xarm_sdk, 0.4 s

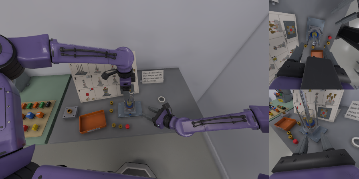R 431 -36 98, 51 74 -45, 83 -56 1, 44. L 486 88 208, -1 1 -100, -98 -19 1, 70. Base. Head 6 51. Camera 125 7 681, 62 6 -78, 10 -99 0
right.set_servo_cartesian([430.8, -35.8, 97.6, 178.9, -63.2, 56.6])
right.set_gripper_position(397)
left.set_servo_cartesian([486.1, 88.0, 208.3, 179.6, 0.4, -79.0])
left.set_gripper_position(632)
base.move(0.0, 0.0, 0.0)
head.move(5.9, 51.5)

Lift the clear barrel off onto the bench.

right.set_servo_cartesian([430.9, -35.3, 97.4, 178.9, -63.2, 56.7])
left.set_servo_cartesian([489.3, 77.6, 145.6, 179.8, 0.0, -79.0])
base.move(0.0, -0.1, 0.0)
